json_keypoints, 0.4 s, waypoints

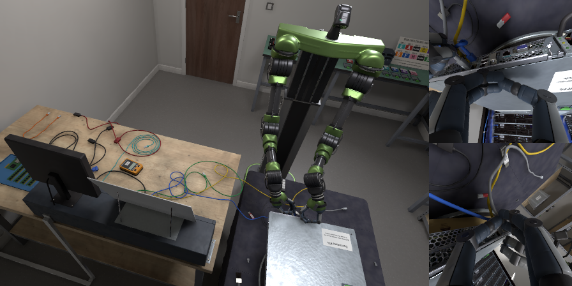R 663 10 918, 2 78 -62, -73 44 52, 0, tips 0 -5 145, 12 5 147, -12 7 146. L 724 81 941, 44 -17 -88, 38 92 1, 0, tips 0 5 129, 12 -3 127, -12 -3 130. Base. Camera 1466 -332 2107, -70 -11 -70, -24 97 8
{"right": {"points": [659.9, -83.4, 992.5, 670.1, 6.1, 912.5, 655.6, 14.9, 923.0], "thumb": [0.0, -5.3, 144.9], "index": [11.5, 4.9, 146.8], "middle": [-11.5, 7.0, 146.3]}, "left": {"points": [671.5, 100.9, 1047.5, 727.6, 89.7, 941.5, 719.9, 71.3, 941.3], "thumb": [0.0, 4.7, 128.9], "index": [11.5, -3.3, 127.4], "middle": [-11.5, -3.5, 130.5]}, "base": [0.0, 0.0, 0.000]}

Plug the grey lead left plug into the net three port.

{"right": {"points": [670.1, -84.1, 993.6, 681.7, 5.4, 913.8, 667.1, 14.3, 924.1], "thumb": [0.0, 13.7, 133.8], "index": [11.5, -13.4, 137.0], "middle": [-11.5, -10.9, 137.6]}, "left": {"points": [670.8, 104.2, 1037.7, 726.2, 93.5, 931.2, 718.5, 75.0, 931.0], "thumb": [0.0, 3.4, 127.6], "index": [11.5, -3.6, 130.0], "middle": [-11.5, -2.2, 129.6]}}
